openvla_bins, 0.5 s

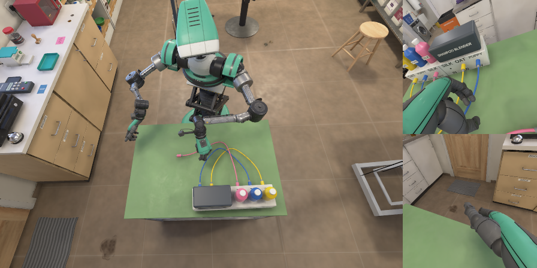R -367 34 1116, 31 85 42, -95 23 23, 0, tips 64 95 79, 23 80 105, 4 84 111, -13 79 106, -31 68 92. L -10 119 1089, -12 45 88, -40 -83 38, 28, tips 15 -25 124, 24 -69 125, 6 -69 125, -10 -40 66, -22 -39 60. Base. Camera 1120, -6 -45 -89

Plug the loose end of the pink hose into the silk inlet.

128 128 128 128 128 128 0 128 128 128 128 128 128 128 128 128 128 128 128 128 128 128 79 115 154 117 165 168 75 128 128 128 128 128 128 128 128 128 128 128 128 128 128 128 128 128 128
